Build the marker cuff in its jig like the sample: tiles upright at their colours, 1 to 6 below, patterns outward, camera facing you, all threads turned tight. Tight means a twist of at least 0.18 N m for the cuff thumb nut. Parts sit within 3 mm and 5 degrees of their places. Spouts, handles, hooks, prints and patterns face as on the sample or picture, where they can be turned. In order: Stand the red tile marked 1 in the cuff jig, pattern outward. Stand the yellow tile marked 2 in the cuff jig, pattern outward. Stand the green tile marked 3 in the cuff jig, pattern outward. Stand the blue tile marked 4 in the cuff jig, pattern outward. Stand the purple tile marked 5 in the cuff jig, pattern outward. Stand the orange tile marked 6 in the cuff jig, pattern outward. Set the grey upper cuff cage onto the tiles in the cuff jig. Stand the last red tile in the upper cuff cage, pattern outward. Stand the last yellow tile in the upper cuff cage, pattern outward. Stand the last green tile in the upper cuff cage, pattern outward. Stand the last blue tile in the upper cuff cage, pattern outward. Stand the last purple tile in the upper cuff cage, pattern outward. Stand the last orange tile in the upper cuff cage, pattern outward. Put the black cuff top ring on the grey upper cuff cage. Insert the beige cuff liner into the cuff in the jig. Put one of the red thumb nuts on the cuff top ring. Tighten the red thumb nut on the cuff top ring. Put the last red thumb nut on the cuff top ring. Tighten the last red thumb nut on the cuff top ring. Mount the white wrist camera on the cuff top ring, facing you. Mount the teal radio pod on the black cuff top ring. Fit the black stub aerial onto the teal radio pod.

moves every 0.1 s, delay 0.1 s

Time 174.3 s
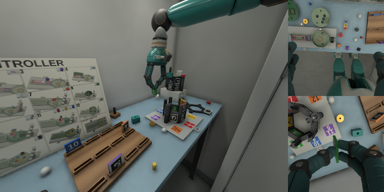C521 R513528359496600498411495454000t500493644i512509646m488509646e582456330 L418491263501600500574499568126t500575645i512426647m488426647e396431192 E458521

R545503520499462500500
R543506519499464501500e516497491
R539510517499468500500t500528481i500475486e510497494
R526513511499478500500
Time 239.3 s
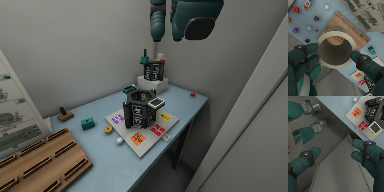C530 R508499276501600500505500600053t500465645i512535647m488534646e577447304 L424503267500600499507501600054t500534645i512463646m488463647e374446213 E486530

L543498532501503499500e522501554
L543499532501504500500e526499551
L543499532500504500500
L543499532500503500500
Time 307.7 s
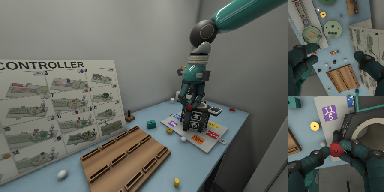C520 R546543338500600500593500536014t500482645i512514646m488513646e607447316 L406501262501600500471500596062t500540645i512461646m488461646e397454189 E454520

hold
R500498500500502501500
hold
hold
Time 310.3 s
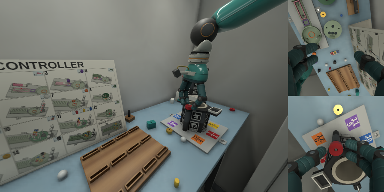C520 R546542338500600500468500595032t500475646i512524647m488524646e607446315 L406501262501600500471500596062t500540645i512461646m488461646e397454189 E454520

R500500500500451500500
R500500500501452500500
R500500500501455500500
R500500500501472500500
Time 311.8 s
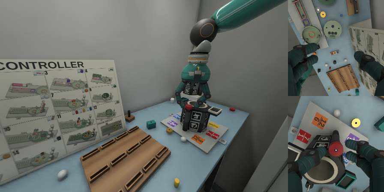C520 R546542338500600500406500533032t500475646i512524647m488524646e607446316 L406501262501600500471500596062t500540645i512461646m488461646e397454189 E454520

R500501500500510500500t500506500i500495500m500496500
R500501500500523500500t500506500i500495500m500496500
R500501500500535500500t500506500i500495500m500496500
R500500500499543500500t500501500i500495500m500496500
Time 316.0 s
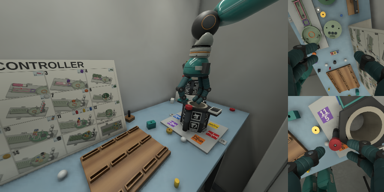C520 R547537338500600500598500522037t500472645i512526646m488526646e608443313 L406501262501600500471500596062t500540645i512461646m488461646e397454189 E454520

R539493521501468500500
R545495524501463500500
R548497525501461500500
R548498525501460500500
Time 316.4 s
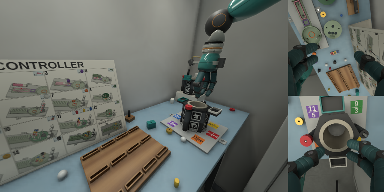C520 R563533347500600500579500562037t500472645i512526646m488526646e613438304 L406501262501600500471500596062t500540645i512461646m488461646e397454189 E454520

R547499525501460499500
R547499525501460499500
R548500525501460499500
R548501525501460499500
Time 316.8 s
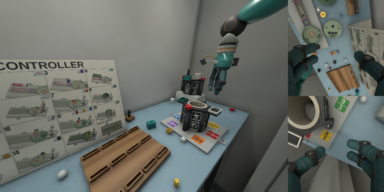C520 R585532358500600500530500595037t500472645i512526646m488526646e615437300 L406501262501600500471500596062t500540645i512461646m488461646e397454189 E454520

R547503525501460499500
R547505525501460499500
R547507524501460499500
R546511524501461499500
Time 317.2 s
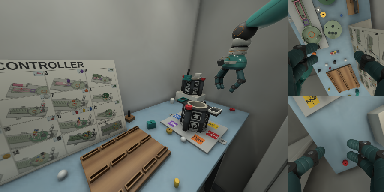C520 R606534369501600500471500596037t500472645i512526646m488526646e616441303 L406501262501600500471500596062t500540645i512461646m488461646e397454189 E454520

R546516524501463499500
R543523522501465499500
R538529520501468499500
R530535517501475498500
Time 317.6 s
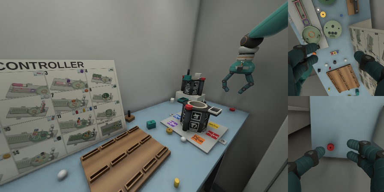C520 R626541379501600500425501566037t500472645i512526646m488526646e612449313 L406501262501600500471500596062t500540645i512461646m488461646e397454189 E454520

R522540513501482498500
R513535507501490499500
R505526502
R501514500
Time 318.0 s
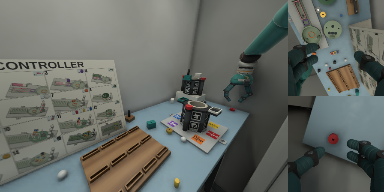C520 R636556384502600500409502541037t500472645i512526646m488526646e604465324 L406501262501600500471500596062t500540645i512461646m488461646e397454189 E454520

R500505500500500500500
hold
hold
hold
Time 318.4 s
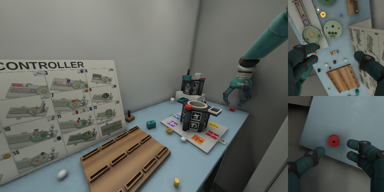C520 R636560384502600500409502541037t500472645i512526646m488526646e604468325 L406501262501600500471500596062t500540645i512461646m488461646e397454189 E454520

hold
R502506497
R504512496500500501500
R503515497
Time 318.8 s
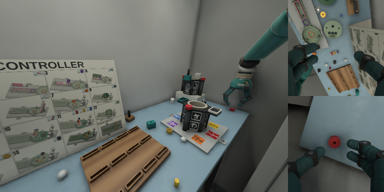C520 R637562383502600500409501541037t500472645i512526646m488526646e604469324 L406501262501600500471500596062t500540645i512461646m488461646e397454189 E454520

R501514499
R500513501
R500513500
R500508500
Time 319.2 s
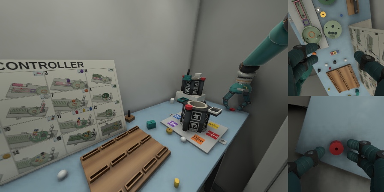C520 R637568383501600500409501541037t500472645i512526646m488526646e605475324 L406501262501600500471500596062t500540645i512461646m488461646e397454189 E454520

hold
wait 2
Rt500505500i500496500m500496500
hold
Ri500496500
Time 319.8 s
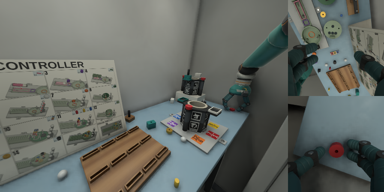C520 R637569383501600500409501541035t500473645i512526646m488526646e605476324 L406501262501600500471500596062t500540645i512461646m488461646e397454189 E454520

Rt500504500i500496500m500496500
Rt500504500i500496500m500496500
Rt500504500i500496500
Rt500504500i500496500m500496500
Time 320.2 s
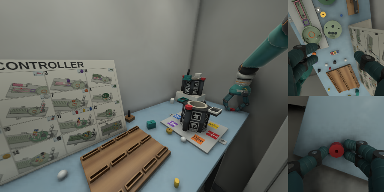C520 R637569383501600500409501541024t500479645i512521646m488521646e605476324 L406501262501600500471500596062t500540645i512461646m488461646e397454189 E454520

Rt500504500i500496500m500496500
Rt500504500i500496500
Rt500501500i500499500m500501500
Rt500505498i500497499m500497499
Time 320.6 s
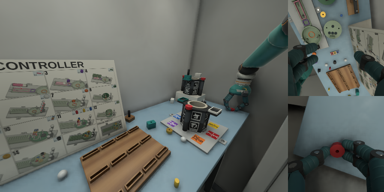C520 R637569383501600500409501541018t500482646i512518647m488518646e605476324 L406501262501600500471500596062t500540645i512461646m488461646e397454189 E454520

Rt500510495i500493497m500493497
Rt500513495i500490497m500490497
Rt500511496i500491497
Rt500511496i500490497
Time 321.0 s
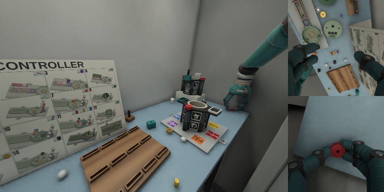C520 R637569383501600500409501541015t500484645i512517646m488517646e605476324 L406501262501600500471500596062t500540645i512461646m488461646e397454189 E454520

hold
Rm500491497
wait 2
R500490500
R499478500500499500500
R497465499500497500500
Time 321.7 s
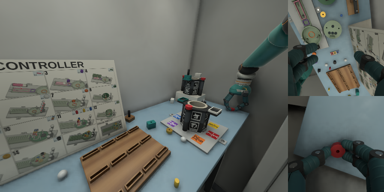C520 R637568383501600500409501541015t500484645i512517646m488517646e605475324 L406501262501600500471500596062t500540645i512461646m488461646e397454189 E454520

R494456497500494500500
R489451495500489500500
R483452493499482500500
R475457490499474500500
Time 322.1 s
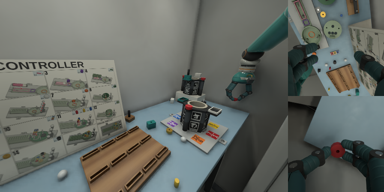C520 R634550382501600501405501532015t500484645i512517646m488517646e608458320 L406501262501600500471500596062t500540645i512461646m488461646e397454189 E454520

R468463487500467500500
R462471484500460500500
R457478482499455500500
R453487481499453500500
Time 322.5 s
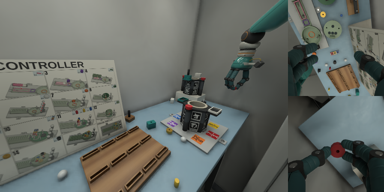C520 R621533376502600500401502483015t500484645i512517646m488517646e610441310 L406501262501600500471500596062t500540645i512461646m488461646e397454189 E454520

R452494481499451500500
R452498481499450500500
R452500480500450500500
R452502480500450500500
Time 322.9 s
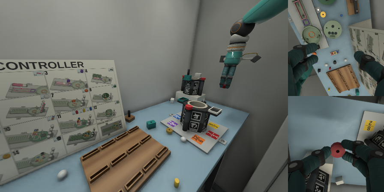C520 R600529368502600499439501420015t500484645i512517646m488517646e611435304 L406501262501600500471500596062t500540645i512461646m488461646e397454189 E454520

R453503481499451500500
R455506482498454500500
R460509484499459501500
R474513489499473501500
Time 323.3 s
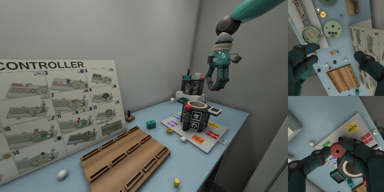C520 R579531360503600499510499400015t500484645i512517646m488517646e611436304 L406501262501600500471500596062t500540645i512461646m488461646e397454189 E454520

R488514494499487500500
R496510498500495500500
R499504500500499501500
hold
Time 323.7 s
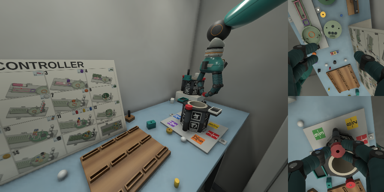C520 R572536357503600499537498407015t500484645i512517646m488517646e610439308 L406501262501600500471500596062t500540645i512461646m488461646e397454189 E454520

hold
hold
R501502501
R501504501499500499500
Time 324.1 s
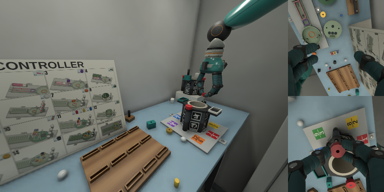C520 R572536357502600499536498407015t500484645i512517646m488517646e610439308 L406501262501600500471500596062t500540645i512461646m488461646e397454189 E454520

R501504501498500499500
R501504502498501499500
R501505501
R500505500499500500500
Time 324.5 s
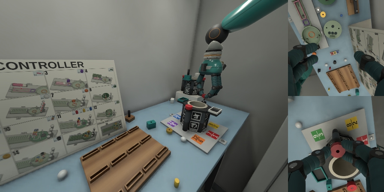C520 R572538357503600496536495407015t500484645i512517646m488517646e610440309 L406501262501600500471500596062t500540645i512461646m488461646e397454189 E454520

R500504500
R500504500
R500505500
R500505500
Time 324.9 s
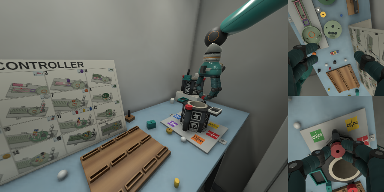C520 R572540357503600496536495407015t500484645i512517646m488517646e610441310 L406501262501600500471500596062t500540645i512461646m488461646e397454189 E454520

R500505500
R500504500
hold
R500502500
hold
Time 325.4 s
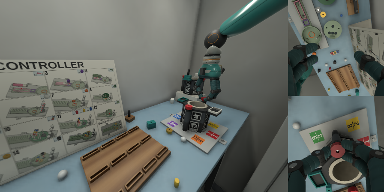C520 R572542357503600496536495407015t500484645i512516646m488517646e609442311 L406501262501600500471500596062t500540645i512461646m488461646e397454189 E454520

R500500500
hold
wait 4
R500501500500515500500t500513495i500489495m500489496
R501501500499531500500t500518492i500485493m500485494
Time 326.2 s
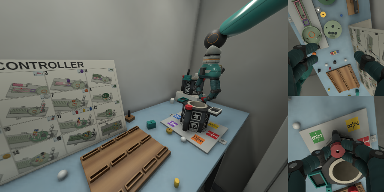C520 R572542357503600496533495406015t500484645i512516646m488517646e609442311 L406501262501600500471500596062t500540645i512461646m488461646e397454189 E454520

R501500500499543500500i500484493
R502500500499552500500t500519492m500485494
R502500500499556500500
R502500499499557500500
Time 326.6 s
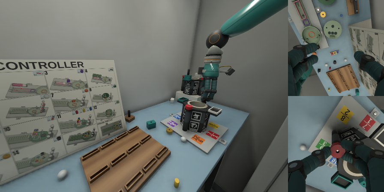C520 R573542357500600495465495407014t500485645i512516646m488516646e609441311 L406501262501600500471500596062t500540645i512461646m488461646e397454189 E454520

R501500499499557500500
R501500499498556500500
R501500498498556500500
R501500498499557500500
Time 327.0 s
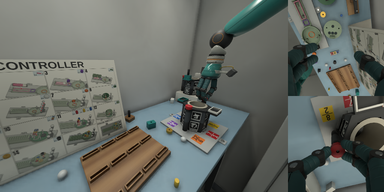C520 R573542357496600496406495466014t500485645i512516646m488516646e609439309 L406501262501600500471500596062t500540645i512461646m488461646e397454189 E454520

R500500498499557500500
R500500498499557500500
R499500498499557500500
R499501498499557500500
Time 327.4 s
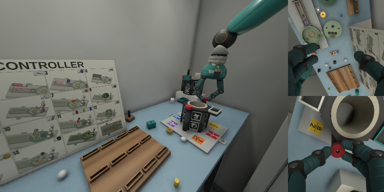C520 R573542356495600501413495550014t500485645i512516646m488516646e608436308 L406501262501600500471500596062t500540645i512461646m488461646e397454189 E454520

R499501499499556501500
R499500499499556501500e498497500
R499500499499557500500
R499501499499557500500
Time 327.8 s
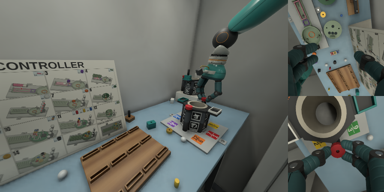C520 R573542356498600505481495598014t500485645i512516646m488516646e606434308 L406501262501600500471500596062t500540645i512461646m488461646e397454189 E454520

R498501500499557500500
R499501500499557500500
R499501500499557500500
R499501501499557500500
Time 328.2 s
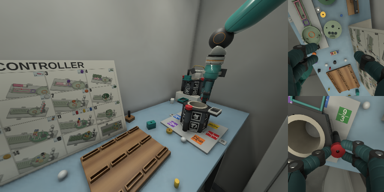C520 R572542356502600505562494578014t500485645i512516646m488516646e604433309 L406502262501600500471500596062t500540645i512461646m488461646e397454189 E454520

R499501501499557500500
R500501501499557501500
R500501501499557501500
R500501501499553500500
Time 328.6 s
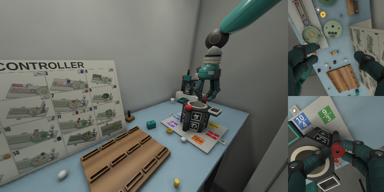C520 R572542357505600502600495503014t500485645i512516646m488516646e602434311 L406502262501600500471500596062t500540645i512461646m488461646e397454189 E454520

R500501500499533500500
hold
R500501499500502500500
hold
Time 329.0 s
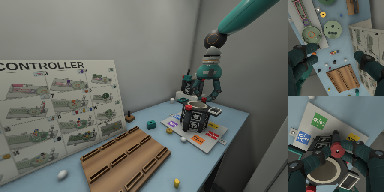C520 R572542357505600499593495464014t500485645i512516646m488516646e602434312 L406502262501600500471500596062t500540645i512461646m488461646e397454189 E454520

hold
R500500500
hold
R500500500500500500500
hold
Rt500516493i500487495m500487495
R500500499500499500500t500507497i500494498m500494498
R500501499500498500500t500499500i500501500m500501500
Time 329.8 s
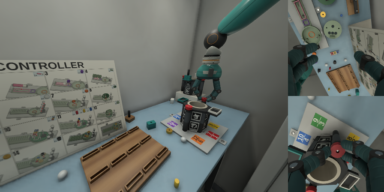C520 R572542357505600499593495463014t500484645i512516646m488516646e602434312 L406502262501600500471500596062t500540645i512461646m488461646e397454189 E454520

R500501499500496500500t500498500i500502500m500502500
R500501499500492500500t500497500i500503500m500503500
R500501500499480500500t500497500i500504500m500504500
R500500500499466501500t500493500i500507500m500507500
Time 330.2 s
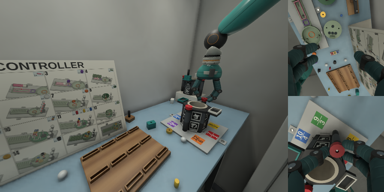C520 R572543357505600499596495474020t500481645i512519646m488518646e602434312 L406502262501600500471500596062t500540645i512461646m488461646e397454189 E454520

R501499500499456502500m500505500
R501499500499449502500t500496500i500503500
R501500500499446502500m500501501
R501500500500445501500i500500501
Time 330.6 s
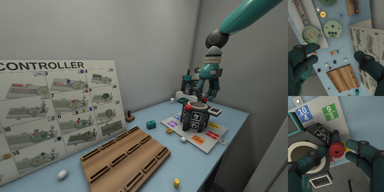C520 R572542357503600499591497542031t500475645i512524646m488524646e603435311 L406502262501600500471500596062t500540645i512461646m488461646e397454189 E454520

R501500500500445501500
R500500500500445502500
R500500500500444502500
R501500500501444501500
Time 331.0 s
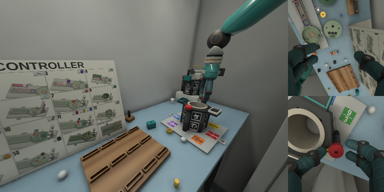C520 R572542357501600500530500596032t500475645i512524647m488524647e605436310 L406502262501600500471500596062t500540645i512461646m488461646e397454189 E454520

R501500500501445501500
R500499500501445500500
R500500500501445500500
R500500500501445500500
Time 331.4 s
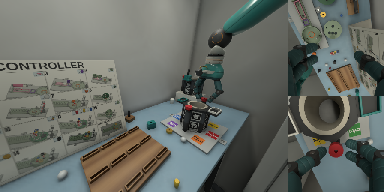C520 R572542357500600500448500586032t500475645i512524647m488524647e607436310 L406502262501600500471500596062t500540645i512461646m488461646e397454189 E454520

R500500500501445500500
R500500500501444500500
R500500500501444500500
R500500500501445500500
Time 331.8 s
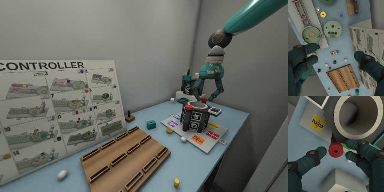C520 R573542357500600500402500518032t500475645i512524647m488524647e608437309 L406502262501600500471500596062t500540645i512461646m488461646e397454189 E454520

R500500500501445499500
R500500500501445499500
R500500500501445500500
R500500500501445500500
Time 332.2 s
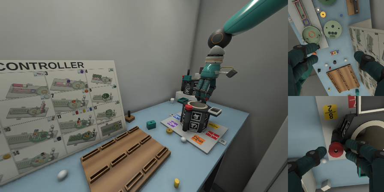C520 R572542357500600500421500439032t500475645i512524647m488524647e608438309 L406502262501600500471500596062t500540645i512461646m488461646e397454189 E454520

R500500500501445500500
R500500499501445500500
R500500500501445500500
R500500500501446500500
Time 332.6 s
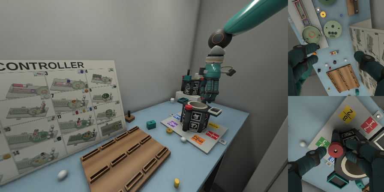C520 R572542356500600500493500400032t500475645i512524647m488524647e609439309 L406502262501600500471500596062t500540645i512461646m488461646e397454189 E454520

R500500500501463500500
R500500500500486500500
hold
R500500500500500500500
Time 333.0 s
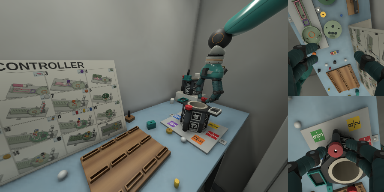C520 R573542356500600500536500407032t500475645i512524647m488524647e609439309 L406502262501600500471500596062t500540645i512461646m488461646e397454189 E454520

Rt500502500i500497500m500497500
R500500500500503500500t500504500i500494500m500495500
R500500500500508500500m500495500
R500500501500520500500t500504501i500494500m500495500
R500501500499533500500t500504501i500494500m500495500
